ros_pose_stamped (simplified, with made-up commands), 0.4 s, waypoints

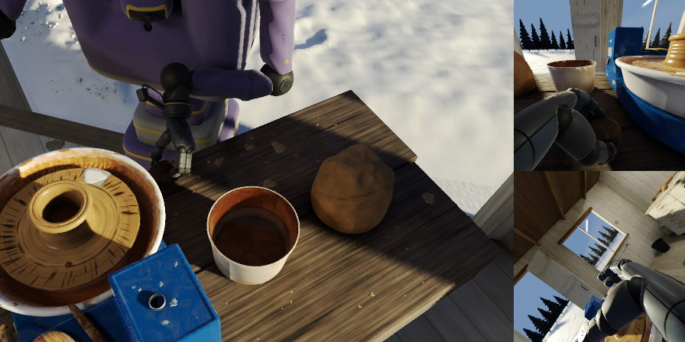R 529 -184 330, 5 99 14, 100 -5 0, 83, tips 17 -11 104, 26 92 107, 7 92 107. L 456 126 46, 58 -30 -75, -53 -84 -7, 40, tips 17 -12 106, 26 -67 107, 7 -67 107. Camera 1007 399 855, -60 -7 -80, -23 97 8
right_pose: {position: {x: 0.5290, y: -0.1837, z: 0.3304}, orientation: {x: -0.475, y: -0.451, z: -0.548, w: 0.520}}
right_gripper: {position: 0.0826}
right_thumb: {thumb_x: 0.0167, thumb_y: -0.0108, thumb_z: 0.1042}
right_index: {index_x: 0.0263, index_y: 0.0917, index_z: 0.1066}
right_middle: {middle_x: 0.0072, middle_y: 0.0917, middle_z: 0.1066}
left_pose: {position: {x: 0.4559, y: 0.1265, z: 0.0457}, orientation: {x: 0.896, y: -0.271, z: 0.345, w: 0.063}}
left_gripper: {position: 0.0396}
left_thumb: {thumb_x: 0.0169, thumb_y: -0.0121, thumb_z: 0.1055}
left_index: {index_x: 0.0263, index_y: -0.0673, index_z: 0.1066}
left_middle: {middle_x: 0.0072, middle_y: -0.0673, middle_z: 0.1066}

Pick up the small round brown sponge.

left_pose: {position: {x: 0.4552, y: 0.1043, z: 0.1322}, orientation: {x: 0.891, y: -0.284, z: 0.346, w: 0.071}}
left_gripper: {position: 0.0369}
left_thumb: {thumb_x: 0.0172, thumb_y: -0.0138, thumb_z: 0.1056}
left_index: {index_x: 0.0263, index_y: -0.0663, index_z: 0.1066}
left_middle: {middle_x: 0.0072, middle_y: -0.0655, middle_z: 0.1064}
